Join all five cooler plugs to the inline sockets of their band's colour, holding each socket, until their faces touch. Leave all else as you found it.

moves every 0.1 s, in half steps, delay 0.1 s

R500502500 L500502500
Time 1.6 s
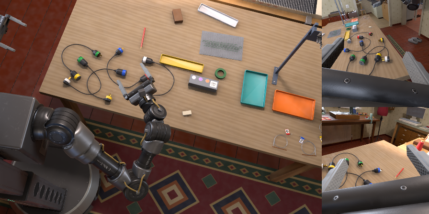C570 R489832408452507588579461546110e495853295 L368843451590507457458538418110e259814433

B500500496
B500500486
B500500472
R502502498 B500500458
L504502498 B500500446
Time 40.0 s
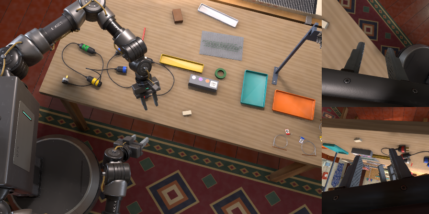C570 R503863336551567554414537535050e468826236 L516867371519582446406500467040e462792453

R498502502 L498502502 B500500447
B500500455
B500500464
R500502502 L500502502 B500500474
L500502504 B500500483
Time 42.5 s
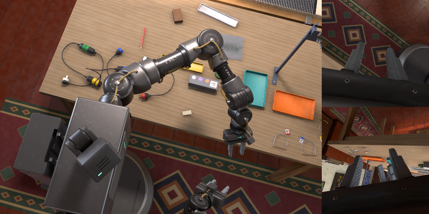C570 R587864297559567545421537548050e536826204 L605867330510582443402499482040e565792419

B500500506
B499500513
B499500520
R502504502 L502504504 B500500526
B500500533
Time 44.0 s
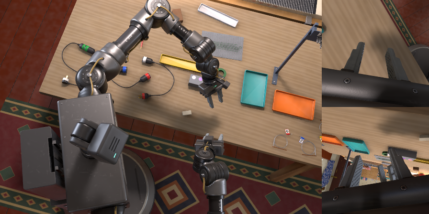C570 R577863360532567567407537507050e575826254 L579867398535582455421500439040e502792458

R498502502 B500500585
R498502502 B500500586
B500500588
L498500500 B500500588
B500500590
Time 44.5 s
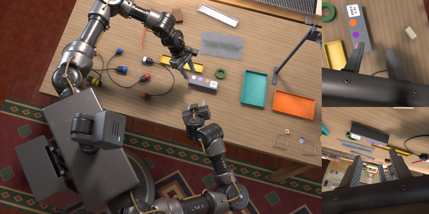C570 R558863393512567573409537481050e586826295 L549867429546582466441500419040e454792466

B500500589
B500500589
L500502500 B500500588
B500500588
B500500586
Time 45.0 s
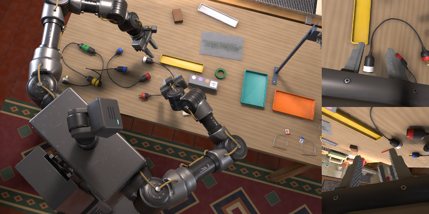C570 R523864425486567573422537450050e585826338 L502867456555582484473500404040e404792459

B500500582
B500500580
B500500576
B500500573
B500500569
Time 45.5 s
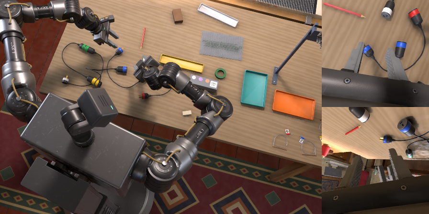C570 R488863440466567566439537430050e572826373 L459867464557582500501500400040e365792439

B500500565
L502502498 B500500559
B500500554
B500500548
R504502500 B500500543
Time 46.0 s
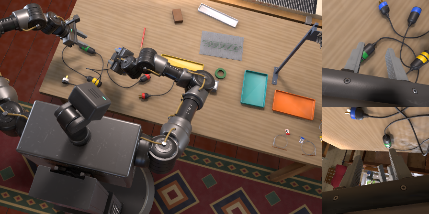C570 R463863444454567558453537420050e556826397 L430867462556582511520500402040e340792418

L502502500 B500500536
B500500530
B500500523
B500500516
R502502498 L504502500500502500500 B500500509
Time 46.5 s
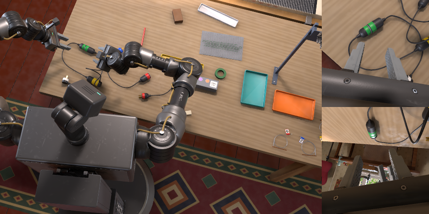C570 R447863445447567552463537415050e547826407 L413867458555582518531500405040e330793406

hold
hold
R502502500 L500500500
hold
hold
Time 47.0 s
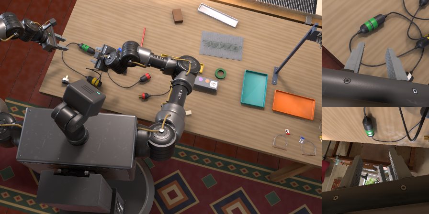C570 R447863444447567552463537415050e547826407 L412867458555582518531500405040e329792406

L500502500
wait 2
R518504491496496500489 L524496491500498500500
R539506480492492498500 L553490480500496500500
R565508469488490498500 L585486467500492502500
R580508461486488497500 L606488460500490502500
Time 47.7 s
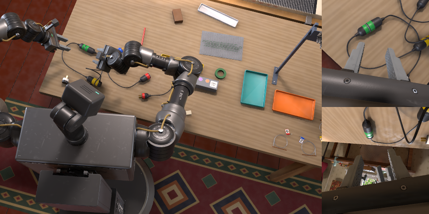C570 R452864442446569548467535412039e554825405 L419865456554582519533499406040e333792409

R592510456484486497500 L618492457502490502500
R594512452482484497500 L622498455502492500500e586494549
R596514450482484497500 L622504455500492500500
R598512450482484497500 L624508453500490500500
R598514450482484499500 L622510455500490500500
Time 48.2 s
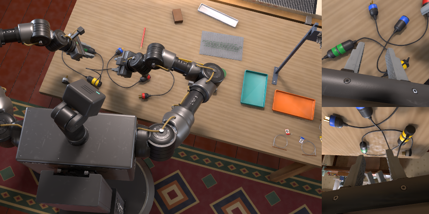C570 R475866431443576531478523405039e576821393 L449864445552582523541500409040e356792421

R598514450482484499500 L622514455502490500500
R600514448482484497500e573470435 L622520455502490500500
R598516448480482497500e565466439 L622526455502490500500
R598518450478482497500 L620534457500490500500
R596520450478480497500 L616542461500488500500
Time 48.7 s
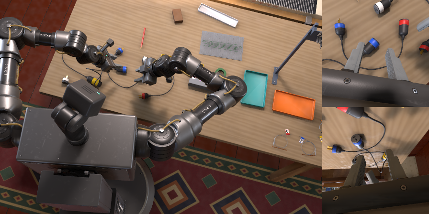C570 R500869418442580510493508401039e593815377 L480868434549582528549501413040e390797427

R586522453476478497500 L603550466502488500500e627528483
R572524459476478499500 L587558469502486500500
R547524472478480499500 L559558482502488500500
R525522481480482497500 L530552491502490500500
R506514492486488497500 L510530500
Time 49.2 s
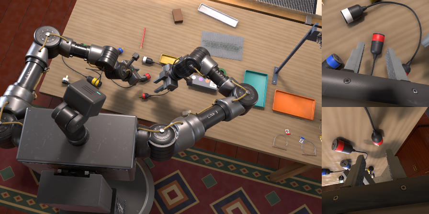C570 R518874408443581485510489401039e596812374 L502881428545582534558502418040e414806422

hold
hold
R500502498 L498502498
hold
L500514502
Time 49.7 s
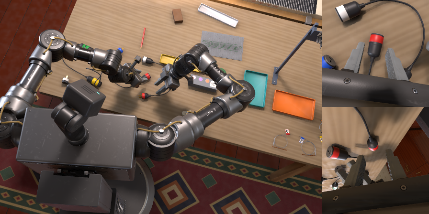C570 R518875408444581479513484402039e595812375 L502884427545582535559502419040e414807422

L504530502500502498500
L508542500
L506540502500502500500
L506534502
L504524504
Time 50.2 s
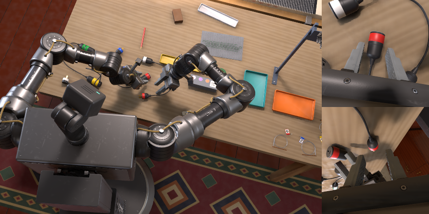C570 R518876408444581479513484402039e595812375 L504891428546582535558502418040e415813421

L502516502
L500508500
hold
hold
L500502500500500500460
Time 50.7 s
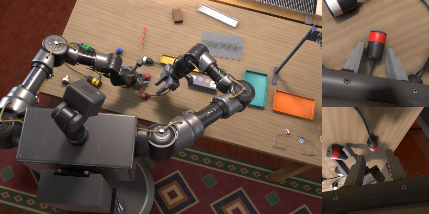C570 R518876408444581479513484402039e595812375 L504893428546582535558502418040e415814420

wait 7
L498502500
hold
hold
hold
R482498499 L496486502
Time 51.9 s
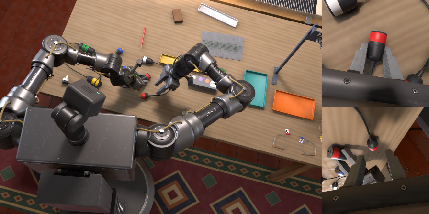C570 R518876408444581479513484402039e595812375 L504893428546582534558502418029e415814420

R462498498500502500500 L492470502
R450514498 L484456505
R450536498500502500500 L476458507
R464544499 L482468511
R480540499502502500500 L489482514
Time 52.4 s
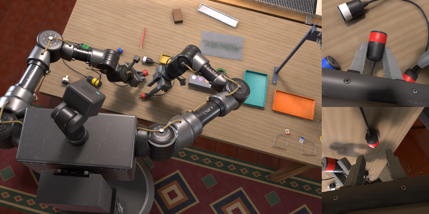C570 R508881407444581480512484402039e591818379 L500884430546582535558502418029e411808423

R494524500 L498492510
hold
hold
hold
hold
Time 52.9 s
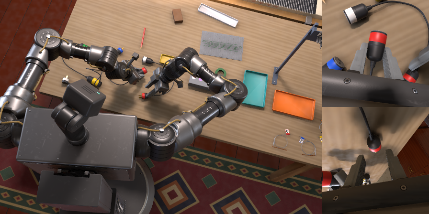C570 R507883407444581481512485402039e590819379 L500883431546582534558502418029e410807423

hold
hold
hold
R498502500
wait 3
R494520496
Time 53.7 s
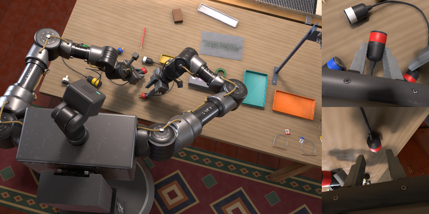C570 R507883407444581481512485402039e590819379 L500883431546582534558502418029e410807423

R488536492498500500500
R486542491
R488536494
R490528494
R492520496
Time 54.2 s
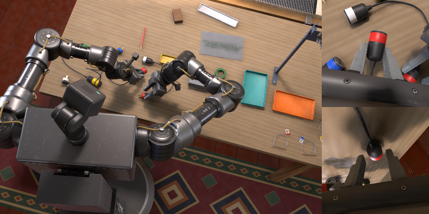C570 R505891406444581480512484402039e588824379 L500883431546582534558502418029e410807423

R496510498
hold
hold
R500502500500500498461
hold
hold
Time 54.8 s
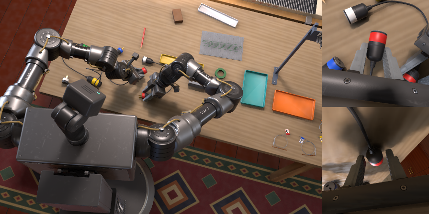C570 R504892405445581480511484402031e587825379 L500883431546582534558502418029e410807423

hold
hold
hold
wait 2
R496476502502500502500 L482488489494506498500
R492450506508500502500 L465474479488512496500
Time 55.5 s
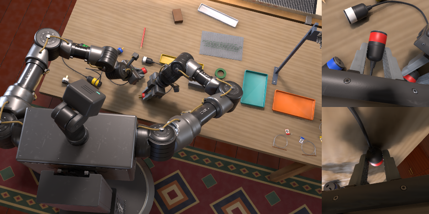C570 R504891405444581481511484402027e588824379 L499883430547582533557501418029e409806424

R484442511530500505500 L441462470482516493500
R475452515552500508500 L430462461480520493500
R473464515566502507500e536496449 L422466455478522493500
R473470515568502505500 L422472451476524493500
R469478515570502503500 L420480451474524491500
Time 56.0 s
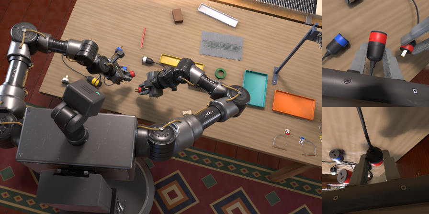C570 R499879409441579515511526404027e595822371 L482874420555583511542484411029e384802426

R467484517570504499500 L418488451472526491500
R467488515568506495500 L422504451466532489500
R470490511564506493500 L432518455465534487500e417522479
R474496507552506492500 L459530472469530487500e453528484
R482502505538506492500 L484530487476522489500
